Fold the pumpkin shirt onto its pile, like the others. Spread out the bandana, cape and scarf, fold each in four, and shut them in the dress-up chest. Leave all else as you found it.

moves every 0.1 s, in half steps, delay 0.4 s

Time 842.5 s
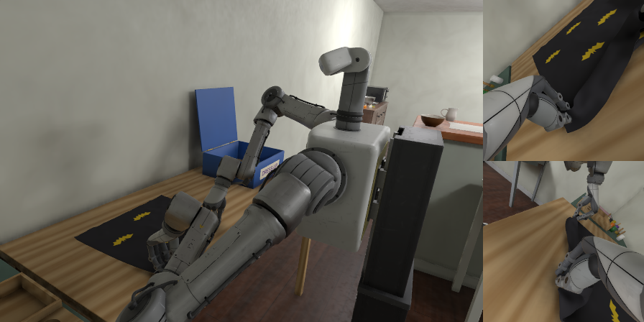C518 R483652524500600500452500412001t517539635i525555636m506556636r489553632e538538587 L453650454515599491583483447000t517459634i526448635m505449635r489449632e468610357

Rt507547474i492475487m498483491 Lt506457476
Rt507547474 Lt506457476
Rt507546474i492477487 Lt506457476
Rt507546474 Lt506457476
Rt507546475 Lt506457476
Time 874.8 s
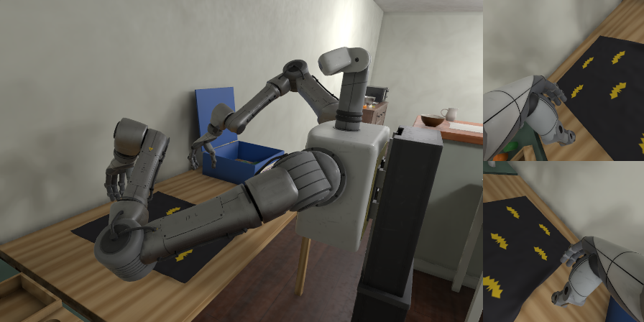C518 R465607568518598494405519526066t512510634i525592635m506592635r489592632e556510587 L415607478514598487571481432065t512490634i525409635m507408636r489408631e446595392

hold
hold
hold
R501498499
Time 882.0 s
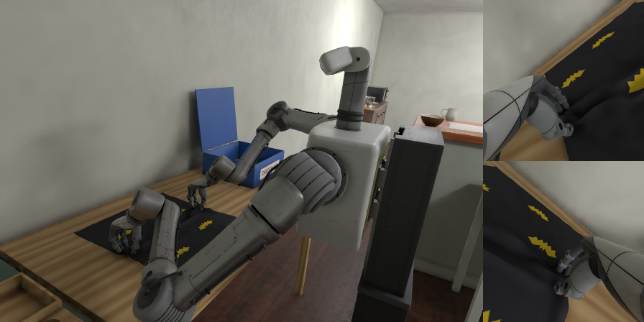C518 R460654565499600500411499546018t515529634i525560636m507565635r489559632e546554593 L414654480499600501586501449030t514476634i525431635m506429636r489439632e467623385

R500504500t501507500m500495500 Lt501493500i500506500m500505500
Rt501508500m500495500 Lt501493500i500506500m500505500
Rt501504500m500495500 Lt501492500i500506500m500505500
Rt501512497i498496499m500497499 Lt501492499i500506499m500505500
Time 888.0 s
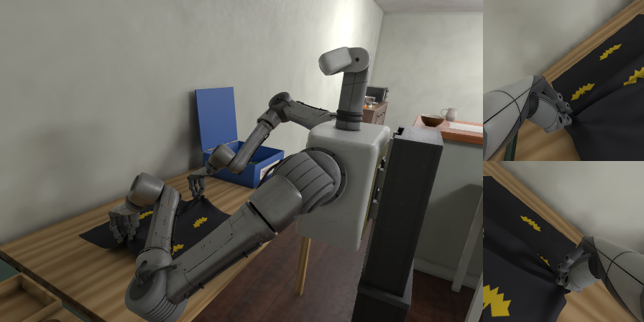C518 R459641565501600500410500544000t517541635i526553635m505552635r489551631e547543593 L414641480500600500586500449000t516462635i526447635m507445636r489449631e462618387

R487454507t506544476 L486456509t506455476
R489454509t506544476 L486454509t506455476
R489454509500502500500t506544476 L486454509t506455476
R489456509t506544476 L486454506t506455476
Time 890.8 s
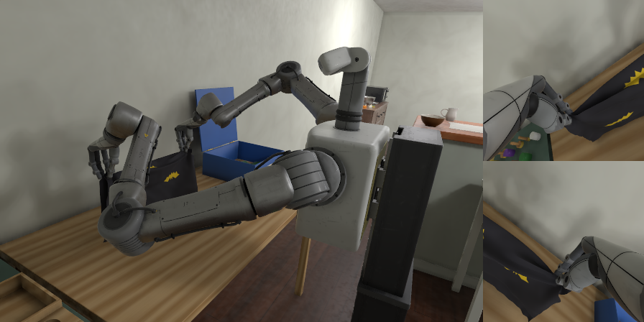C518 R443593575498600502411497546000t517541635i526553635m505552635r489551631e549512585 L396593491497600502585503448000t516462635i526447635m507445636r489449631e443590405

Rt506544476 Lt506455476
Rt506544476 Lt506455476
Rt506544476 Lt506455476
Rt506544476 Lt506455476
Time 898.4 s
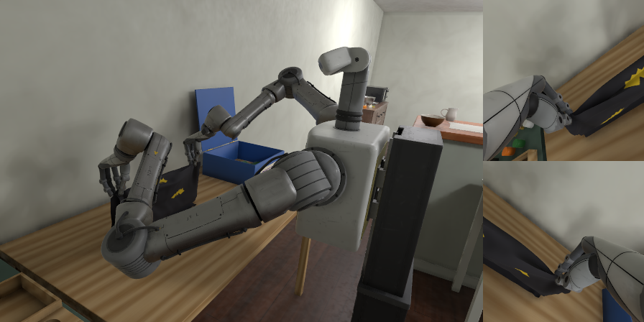C518 R454606569501600499411502546000t517541635i526553635m505552635r489551631e553517589 L407606484501600499585499448000t516462635i526447635m507445636r489449631e448599397

R530530484499500496500t506544476 L530532484497500497500t506455476
R530530481t506544476 L530532484t506455476
R528530483497500497500t506544476 L528530483499500496500t506455476
R530532484t506544476 L528530483499502496500t506455476
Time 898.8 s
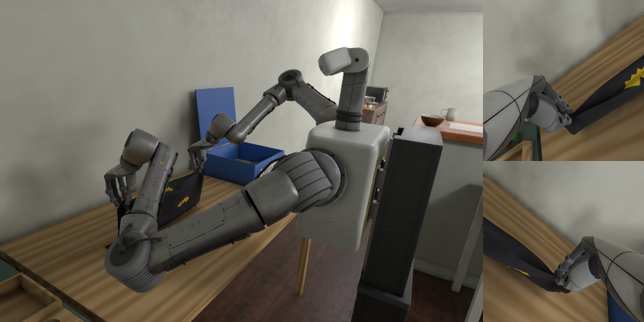C518 R460613566503600498411504546000t517541635i526553635m505552635r489551631e554521591 L413613481503600498585496448000t516462635i526447635m507445636r489449631e451604393

R530530484499500499500t506544476e499516504 L528530483t506455476
R530530481497500497500t506544476 L530530484497500497500t506455476
R530530481t506544476 L528530483t506455476
R528530483500500497500t506544476 L528530483497500497500t506455476
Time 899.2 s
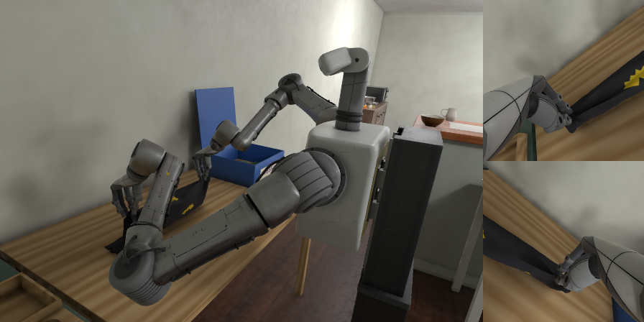C518 R466620562505600497411506546000t517541635i526553635m505552635r489551631e554525592 L419619478505600497585494448000t516462635i526447635m507445636r489449631e454609389

R530532484500500497500t506544476 L528530483t506455476
R528532483t506544476 L528532483500500497500t506455476
R530532484499500499500t506544476 L528532483t506455476
R530530484499500499500t506544476 L530530481499500499500t506455476
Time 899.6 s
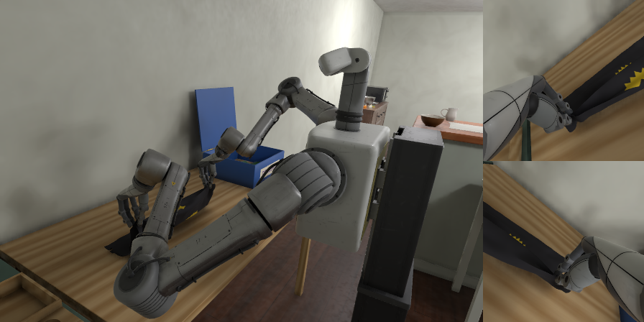C518 R472626559507600495412508546000t517541635i526553635m505552635r489551631e555528594 L424626474507600495585492448000t516462635i526447635m507445636r489449631e458613385

R530530484t506544476 L528530483499500499500t506455476e518512479
R528532483499500499500t506544476 L530530484t506455476
R528532483t506544476e493520501 L530532484499500499500t506455476
R531530483499500499500t506544476e494520500 L528530483499500499500t506455476
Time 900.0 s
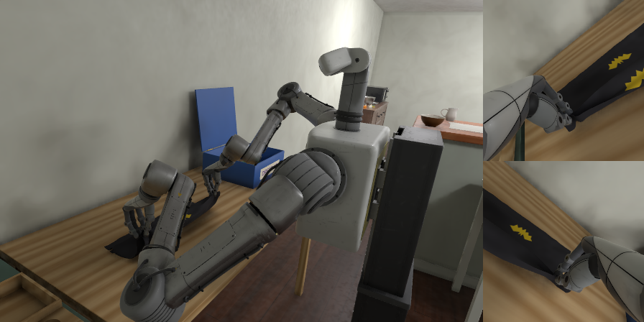C518 R478633556508600495412510546000t517541635i526553635m505552635r489551631e555534595 L430633471508600495585490448000t516462635i526447635m507445636r489449631e463617381

R530528481t506544476e500528503 L530530481t506455476
R531530483t506544476e501530504 L532530481500500497500t506455476
R531528483t506544476e499530501 L531526483t506455476
R531524483t506544476e499526501 L530524481t506455476
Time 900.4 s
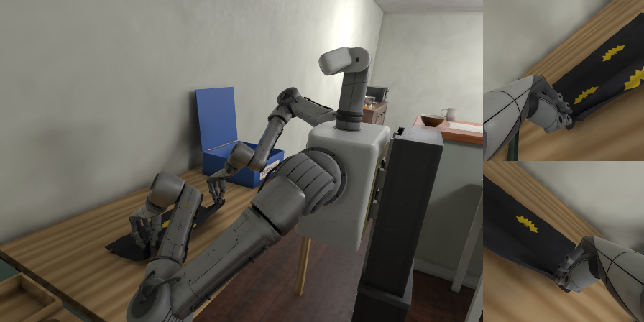C518 R484640552509599494412511546000t517541635i526553635m505552635r489551631e556539596 L436640468509599494585489448000t516462635i526447635m507445636r489449631e467620376

R528522483t506544476e503530503 L531524483t506455476
R525518486t506544476e504528501 L525518486500500503500t506455476
R521516487501500501500t506544476e501524501 L520514489t506455476
R514508491t506544476e499510501 L513508493t506455476
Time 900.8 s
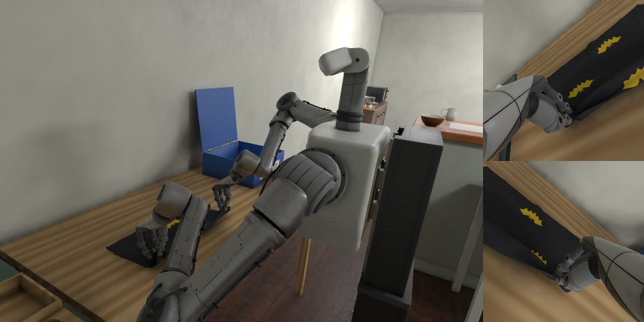C518 R490646549509599494412511546000t517541635i526553635m505552635r489551631e556544597 L442646464510599494585488448000t516462635i526447635m507445636r489449631e472624372

Rt506544476 L507504496t506455476
Rt506544476 Lt506455476
Rt506544476 Lt506455476
Rt506544476 Lt506455476
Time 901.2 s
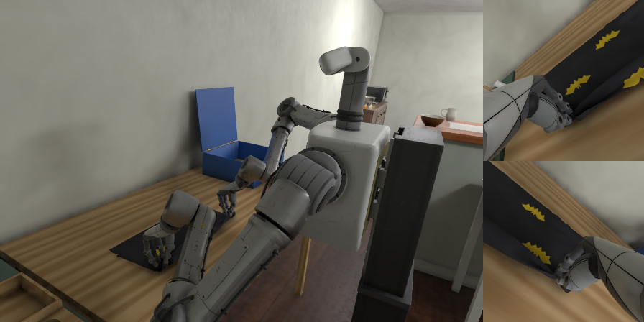C518 R495651546509599494412511546000t517541635i526553635m505552635r489551631e557550598 L447650461509599494585489448000t516462635i526447635m507446636r489449631e477626368

R506498497t505540479i493478489m500491495r500502501 L506498497t505459480i493521489m498512493r500497501
R511498494499500496500t501519491i497495497m501505499r500510501 L511498494500500497500t502479492i497504497m499498498r500487502
R516498493499500493500t498491499i500518501m501520502r500521501 L513498493499500496500t498507499i499483500m501483500r500475501
R513498493499500493500t496478500i500525500m502526501r500525500 L508496494497500494500t497519500i502474500m503475500r500477501
R507498496497500494500t496474501i499523499m501518500r500515499 L507496496497500494500t496523500i500475499m502478499r500488499
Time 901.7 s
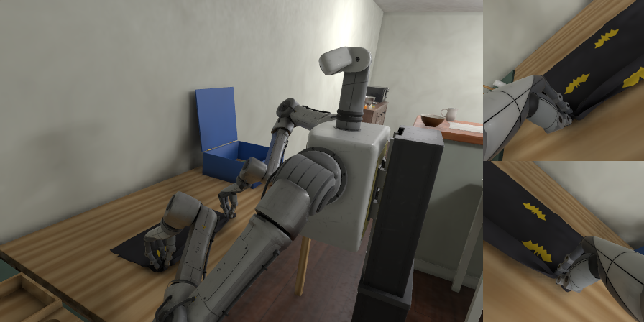C518 R495651545509599495412510546000t517541635i526553635m505552635r489551631e557550598 L448651461509599494585489448000t516462635i526447635m507446636r489449631e478626367

R506498497497500494500t497485500i499514499m501512499r500511499 L506498497497502494500t498514500i499486499m501488499r500491499
R506496497497500494500t499496500m501505500 L506498497496500496500t499504500i499496500m500497500
R506496497497500494500i500501500 L506498497494500494500m500500501
R506496497497500494500t500501500 L506496497496500493500t500499500i500501500
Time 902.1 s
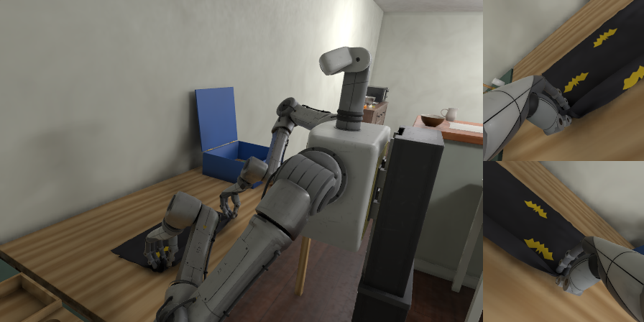C518 R498651544512599494412514546018t516535634i525568636m505570636r489570632e557549598 L450651460512599493585486449019t516467634i525432636m506430635r489427632e478626367

R506498497497500494500 L504496496497500494500i500501500
R506498497497500494500 L506496497499500496500
R507496496 L507498496
R507496496 L507498496
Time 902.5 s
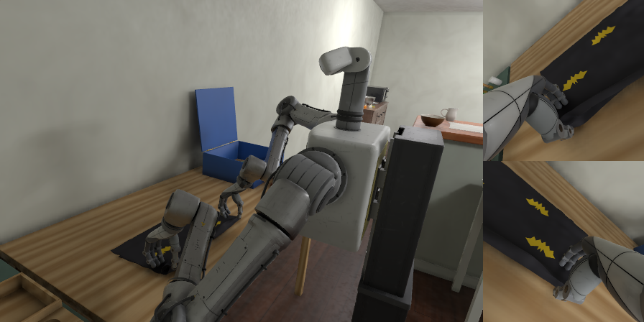C518 R499651544517598491413519545045t513520634i524581635m507581635r489581631e556548597 L451651459516598490584482449046t513480634i525418635m506419635r489419631e477626368

R507498496 L507498496
R507498496 L507498496
R507498496 L507498496
R507498496 L507498496
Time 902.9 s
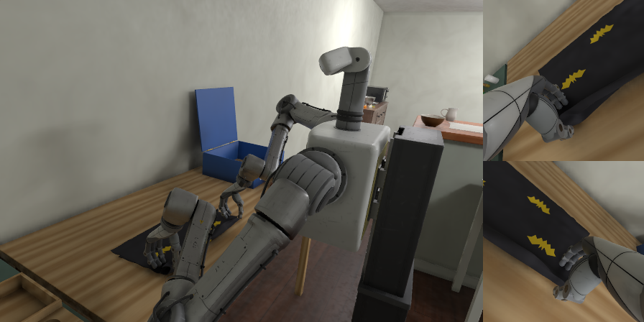C518 R500651543520597490414523545044t514521634i524581635m507581635r489581631e556546597 L452650459519598489583478449044t514480634i525419635m507419635r489418631e476625368

R507498496 L507500496
R510500496 L508500494
R511500494501500501500 L513498493
R514498491 L514498491500500503500
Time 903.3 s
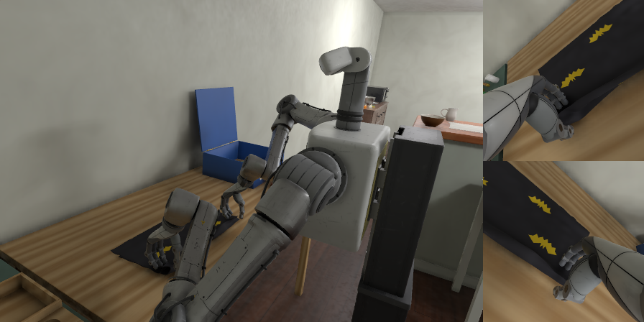C518 R501650543520597490414523545044t514521634i524581635m507581635r489581631e556546597 L453650458519598489583478449044t514480634i525419635m507419635r489418631e477626368

R517498489501500501500 L516498490
R520500489500500503500e503508500 L518500490501500501500
R520500489500500503500e503508500 L520500489501500501500
R520500489501500501500e501508501 L520500489
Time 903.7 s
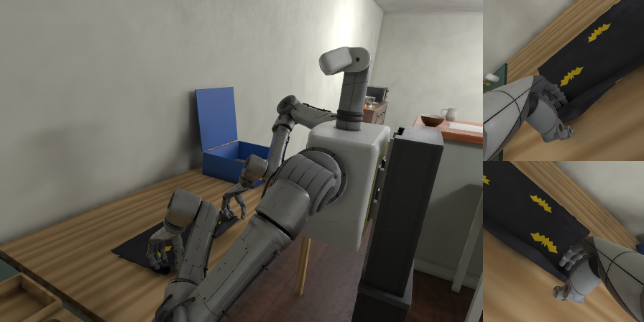C518 R503650542520598490413522545044t514521634i524581635m507581635r489581631e557547598 L455650457519598489583478449044t514480634i525419635m507419635r489418631e478626367

R520500489501500501500e501508501 L521500487501500501500
R520500489501500504500 L520500489503500503500
R520498489 L520498489
R520498489e494498497 L518498490
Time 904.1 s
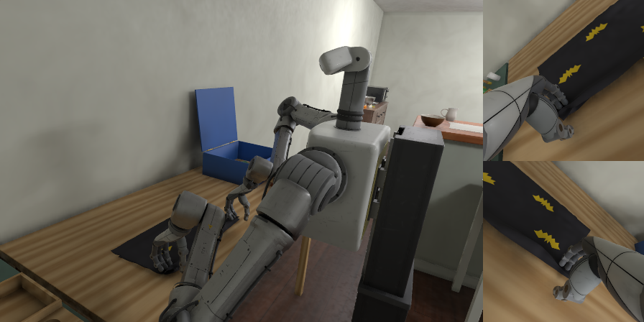C518 R506650540518598490413520545044t514521634i524581635m507581635r489581631e558549598 L458650455517598490583480449044t514480634i525419635m507419635r489418631e480626364

R514500491e472472489 L516500493
R508500494501500501500e463462486 L511500494501500501500
hold
hold
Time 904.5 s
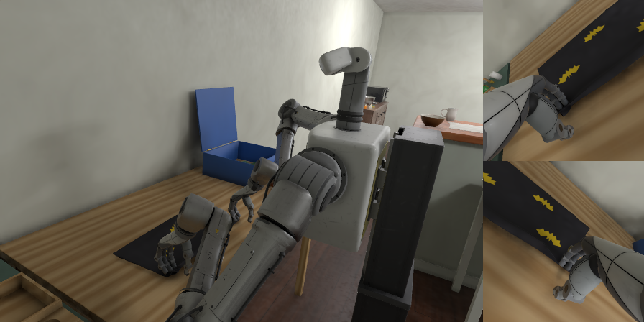C518 R510651537516598491413518545044t514521634i524581635m507581635r489581631e559551598 L462651453516598491584482448044t514480634i525419635m507419635r489418631e483627361

hold
hold
hold
hold
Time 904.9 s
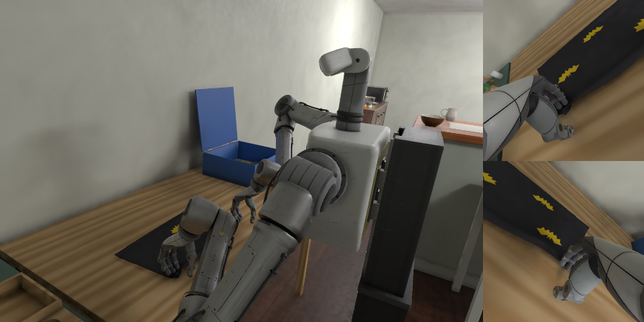C518 R512651536515599492413517546044t514521634i524581635m507581635r489581631e554547596 L464651452515599492584483448044t514480634i525419635m507419635r489418631e485628360

R499488496500498503500t500499500i500501500m500501500r500501500e457452478 L499488504500500503500t500501500i500499500m500499500r500499500e521526524
R494476500503498506500t499496500i500504500m500504500r500505500e428404454 L496476504501500507500t499504500i500496500m500496500r500496500e548554548
R487466510506498506500t499492500i500508500m500508500r500508500e443402455 L490466504503500508500t499508500i500492500m500492500r500492500e560566565
R482462513504498504500t498490500i500510500m500510500r500510500e483432475 L483462506504502507500t498510500i500490500m500490500r500490500e548556573
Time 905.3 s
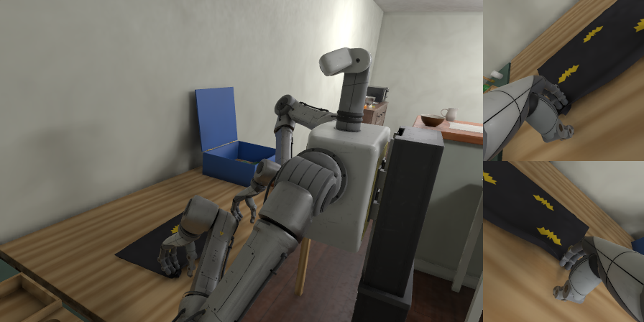C518 R512651537515598492413517546044t514521634i524581635m507581635r489581631e554546596 L464651452515599492584483448044t514480634i525419635m507419635r489418631e485628360

R477456517503494506500e514452494 L475458511503506506500e512526559
R470456521503492506500e538470510 L466458514500508506500e473498538
R462458524501492504500e550484518 L456458516500510506500
R459460524503492503500e550492521 L453460516501510504500
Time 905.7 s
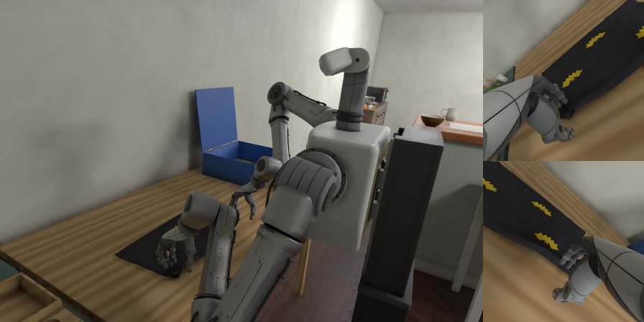C518 R510646537512599494411513544056t513515634i524587635m507587635r489588631e545533590 L462646453511599493584487448056t513485634i525413635m507413636r489413631e493637368

R459458524503490503500e548496520 L453460519503510503500
R459458524501490504500e545500517 L456458519503510503500
R461460523500490503500e540500514 L459458521501510501500
R461458523500488500500e533498510 L461458523500510500500e439460516
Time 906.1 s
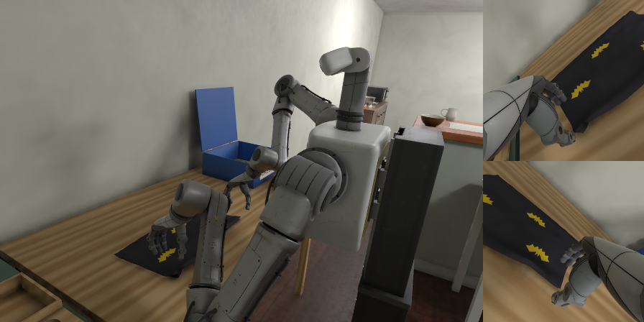C518 R502637542509600496409510540067t512510634i524592635m507592635r489593631e551526591 L454637456507600494581490443066t512490634i525408635m507408635r489407631e490639377

R459458521499488499500e524490504 L461458523499512499500e426438498
R459458521499488499500e510478496 L461458520499512499500e422424485
R463460520500488500500 L463460520500510500500e432428483
R466462517500490500500 L469464517501510499500e445434488
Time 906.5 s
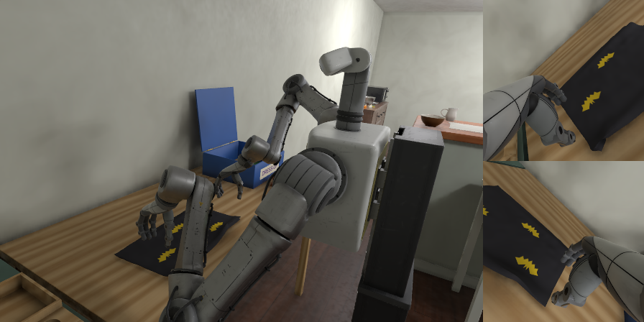C518 R494629547508600498406508533067t512510634i524592635m507592635r489593631e560525594 L445629461506600494577491437066t512490634i525408635m507408635r489407631e480634382

R475472514501494499500 L475470514501508499500e459448493
R482478510501494499500e494490494 L482478510501506499500e472462497
R492488506 L490488504e486480500
hold
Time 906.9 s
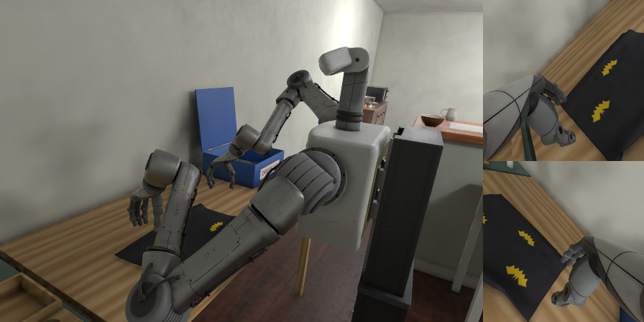C518 R485621552510599498403510524067t512510634i524592635m507592635r489593631e564520594 L436621465506599492571490431066t512490634i525408635m507408635r489407631e465620380

hold
R501498499
hold
hold
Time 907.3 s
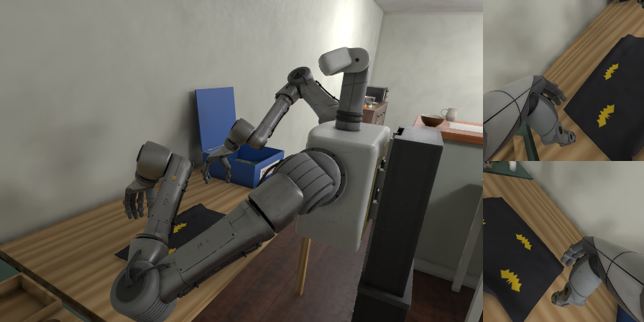C518 R481617554511599498403511521067t512510634i524592635m507592635r489593631e564517593 L432617467507599492569489428066t512490634i525408635m507408635r489407631e458611379

R504500493500496500500t500499500i500501500m500501500r500501500 L500500506500504500500t500501500i500499500m500499500r500499500
R508502486499490501500 L499500513500510500500
R513504479499484501500t500499500 L496502521501514501500i500499500m500499500r500499500
R515504473499480501500 L494504525501518501500r500499500
R514506469500476503500 L494506528501522501500
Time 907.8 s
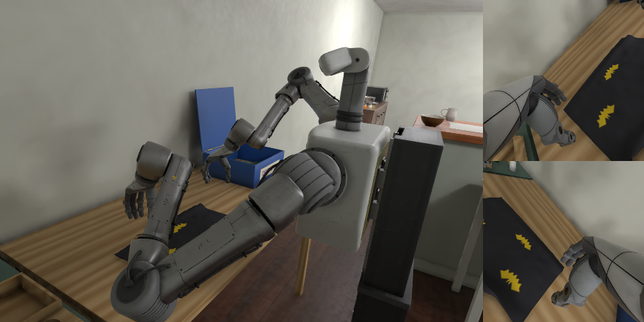C518 R481617554511599498403511521067t512510634i524592635m507592635r489593631e564517593 L433617467507599492569489428066t512490634i525408635m507408635r489407631e459611379

R514508466500474503500 L494508531501524501500
R514508463499472501500 L495508534501524501500
R513508462499472501500 L497508534503524500500
R511510463499474501500 L500510534504524501500
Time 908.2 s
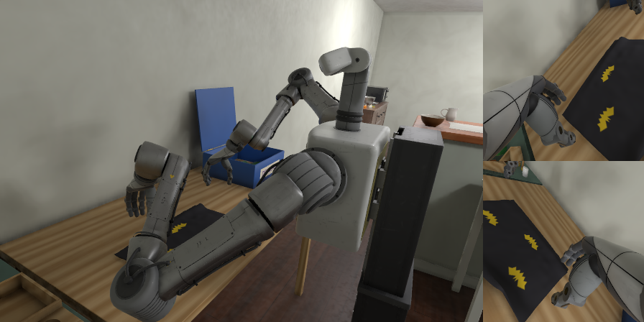C518 R483618550510599499401510510068t512509634i524593635m507593635r489594631e564518593 L431618471506599492561490422068t512491634i525407635m507407635r489406631e457611381

R510512462500474503500 L500510534504524501500
R510512462500474503500e479508496 L500512534503524500500
R507512462499472501500 L500512534501524501500
R504512462499472501500 L503512534504526501500
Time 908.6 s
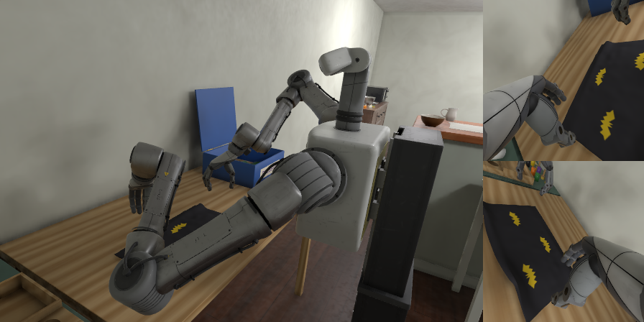C518 R486620543509600501401509491068t512509634i524593635m507593635r489594631e564520594 L430620478504600491547490412068t512492634i525407635m507407635r489406631e456610385

R504514462497474503500 L504512535504526501500
R503514460497474503500 L506514534503526500500
R503514460499474501500 L506514537503526500500
R501516459499474501500 L507516538503526500500
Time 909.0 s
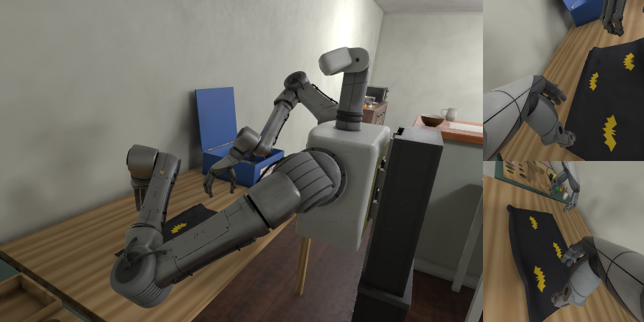C518 R487623535507600502404507471068t512509634i524593635m507593635r489594631e560522593 L430623486502600492530492405068t512492634i525407635m507407635r489406631e454609389

R501518456497472503500 L507518538503526500500
R498520456497472503500 L509518537504524501500
R497520458499474501500 L510520538504524501500
R496522456499474501500 L511522537503526500500
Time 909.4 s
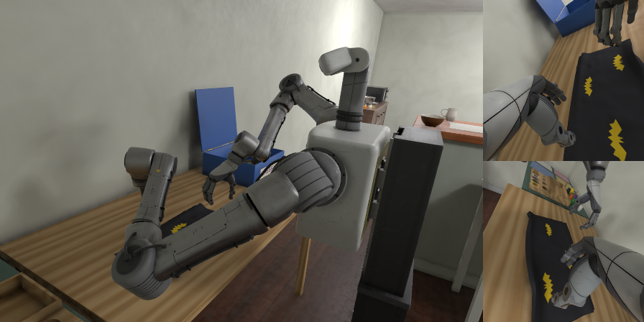C518 R487626527505600503412506453068t512509634i524593635m507593635r489594631e555525592 L430626494501600494511494401068t512492634i525407635m507407635r489406631e453608395

R496522456497474503500 L511522537504526499500
R493524459497474503500 L516524535504526499500
R491528460497472503500 L519528535503526500500
R488532460497474503500 L519530535503524500500
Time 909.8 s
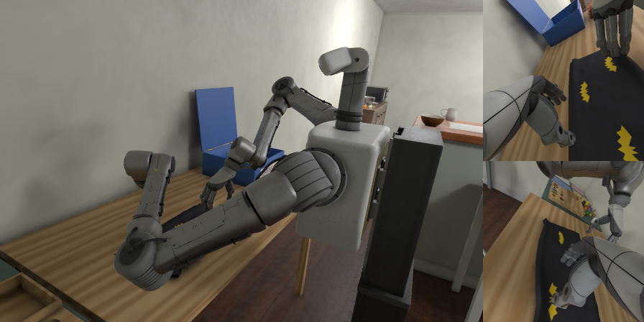C518 R487631518503600502423504437068t512509634i524593635m507593635r489594631e547528590 L432631502499600495492495400068t512492634i525407635m507407635r489406631e452608401

R488536460497476503500 L517534534503522500500
R487536462497478503500 L519536532504518499500
R489536466497480503500 L519536527504516499500
R490532473499484501500 L516532521503512500500
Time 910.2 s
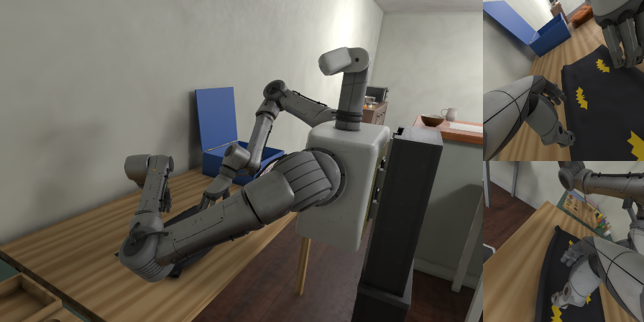C518 R485636509501600501437502422069t512509634i524593635m507593635r489594631e538532586 L434636510500600497473497404068t512492634i525407635m507407635r489406631e452608408

R491524480499488501500 L511524517503510500500
R497512489 L507512510
L504502501
R503498500500500500500
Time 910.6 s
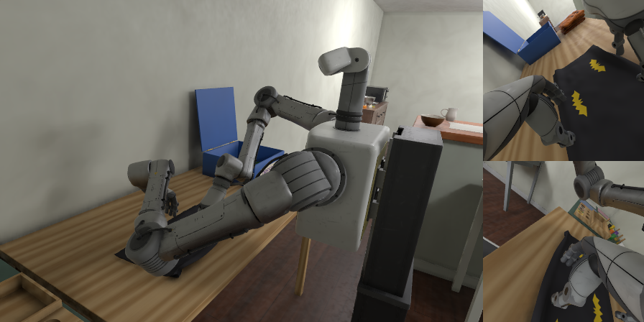C518 R482644502500600500451500413069t512509634i524593635m507593635r489594631e530539581 L438644517501600499460500408068t512492634i525407635m507407635r489406631e454609415

hold
hold
R501502499 L501502499
R501506499 L501504499
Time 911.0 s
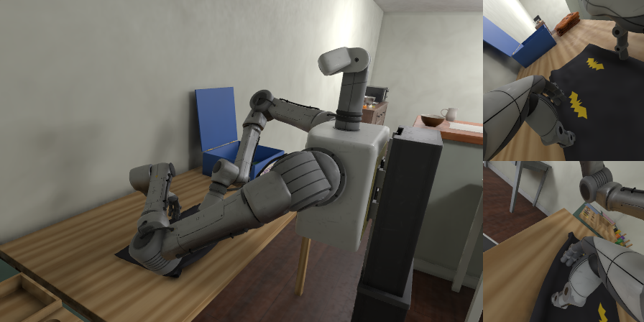C518 R481648499500600499455499410069t512509634i524593635m507593635r489594631e526542579 L439648520501600500456501410068t512492634i525407635m507407635r489406631e455610417

R501508499 L501506499
R501508499 L501508499
R501510499 L503510500
R501512499 L503510500
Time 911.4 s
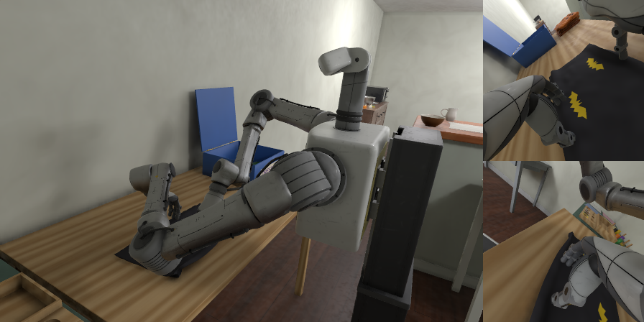C518 R481648499500600499456499410069t512509634i524593635m507593635r489594631e526542579 L439648520501600501456501410068t512492634i525407635m507407635r489406631e455611417

R503512500 L500510500
R503510500 L500510500
R501510499 L501510499
R501510499 L501508499
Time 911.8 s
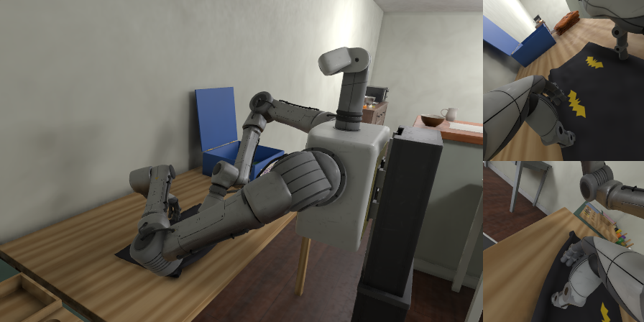C518 R481650499500600499456499410069t512509634i524593635m507593635r489594631e526544579 L439650520501600501456501410068t512492634i525407635m507407635r489406631e456611417

R501508499 L501506499
R501506499 L501506499
L501504499
Rm500501500
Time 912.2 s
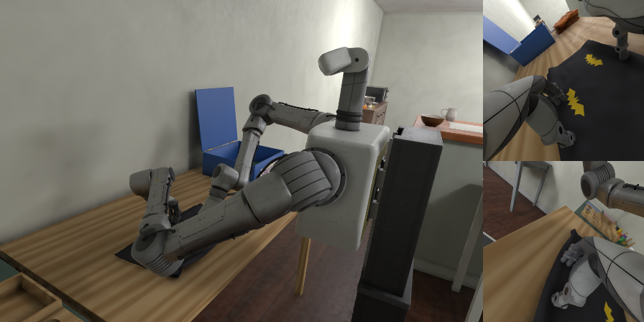C518 R481653499500600499456499410069t512509634i524593635m507593635r489594631e526546579 L439653520501600500456501410068t512492634i525407635m507407635r489406631e456612418

L501504499499500501500
Lm500499500
Rm500502500
L500502497
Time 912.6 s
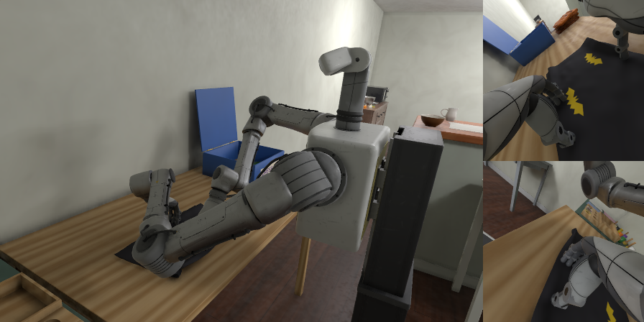C518 R481654499500600499456499410069t512508634i524593635m507593635r489594631e526548579 L439654520501600501456501410069t512492634i525407635m507407635r489406631e457612418

Lm500499501
Rm499501501 Lm500499501
L501502499500500500500
hold
Rt500501500 Lm500498501
Rm500502500
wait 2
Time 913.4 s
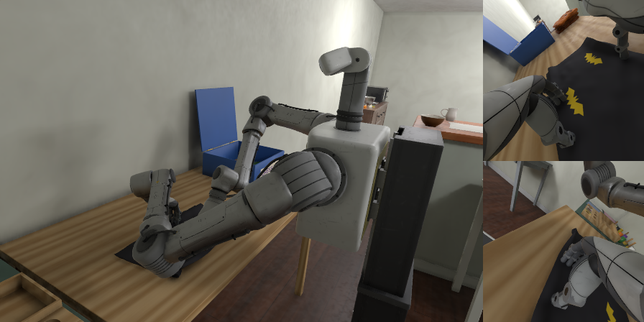C518 R481654499500600499456499410069t512508634i524593635m506593635r489594631e526548579 L439654520500600501456501410069t512492634i525407635m507407635r489406631e457613417

Rt501504500i500496500m500497500r500496500 Lt501496500i500504500m500503500r500504500
Rt501505500i500495500m500495500r500495500 Lt501495500i500505500m500505500r500505500
Ri500495500r500495500 Li500505500r500505500
Rt501505500i500495500m500495500r500495500 Lt501495500i500505500m500505500r500505500
Rt501505500i500495500m500495500r500495500 Lt501495500i500505500m500505500r500505500
Rt501505500i500495500m500495500r500495500 Li500505500r500505500
Rt501505500i500495500m500495500r500495500 Lt501495500i500505500m500504500r500505500
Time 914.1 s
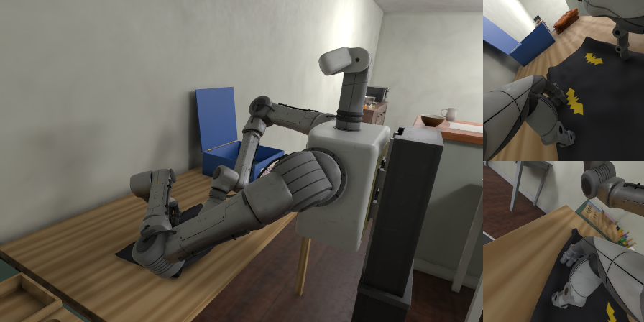C518 R481654499500600499456499410064t512510634i524589635m506591635r489590631e526548579 L439654520500600501456501410063t512490634i525411635m507409635r489410631e457613417

Rt501505500i500495500m500495500r500495500 Li500505500m500504500r500505500
Rt501505500i500495500m500495500r500495500 Lt501495500i500505500m500504500r500505500
Rt501505500i500495500m500496500r500495500 Li500505500m500504500r500505500
Rt501505500i500495500m500496500r500495500 Lt501495500i500505500m500504501r500505500
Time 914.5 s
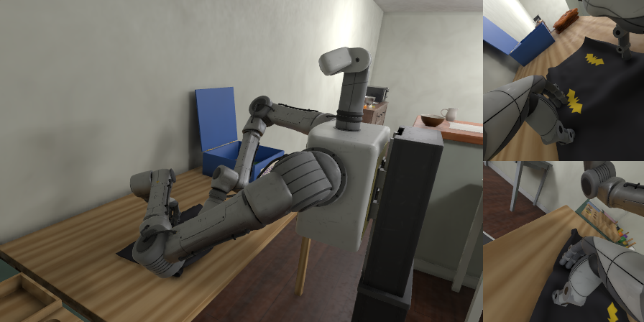C518 R481654499500600499456499410055t513514634i524584635m506585635r489584631e526548579 L439654520500600501456501410055t513486634i525416635m507414635r489416631e457613418

Rt501505500i500495500m500496500r500496500 Li500506500m500504501r500505500
Ri500495500m500496500r500496500 Lt501495501i500506500m500504501r500505500
Rt501505500i500495500m500496500r500496500 L500504497t501495500i500506500m500505500r500505500
Ri500495500m500496500r500496500 Lt501495500i500506500m500505500r500505500
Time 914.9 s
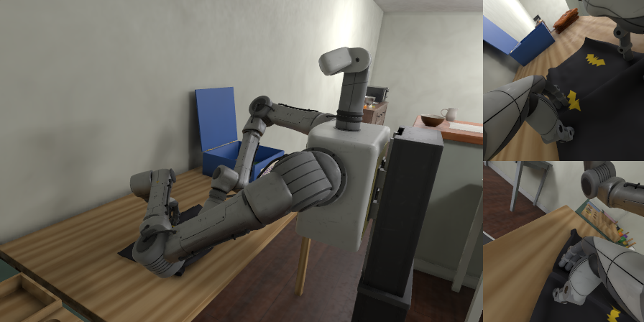C518 R481654499500600499456499410046t513518634i524578635m506580635r489577631e526548579 L439654520500600501456501410046t513483634i525422636m507418635r489422631e457613418

Rt501505500i500495500m500496500r500496500 Lt501494500i500506500m500505500r500505500
Rt501505500i500495500m500496500r500496500 Lt501494500i500506500m500505500r500505500
Rt501505500i500495500m500496500r500496500 Lt501494500i500507499m500505500r500505500
Rt501505500i500494500m500496500r500496500 Lt501494500i500507499m500505500r500505500
